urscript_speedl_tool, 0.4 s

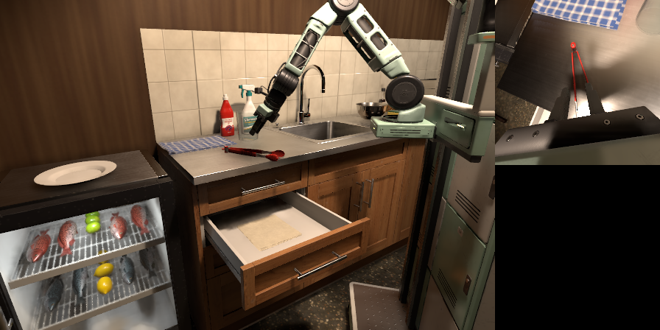R 23 222 1079, -50 82 28, 49 0 87, 30. Camera 617, -1 32 95, 100 3 0

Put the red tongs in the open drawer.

speedl(in_tool([-0.019, 0.003, 0.090, -0.01, 0.02, -0.01]), a=5)
rq_move(98)
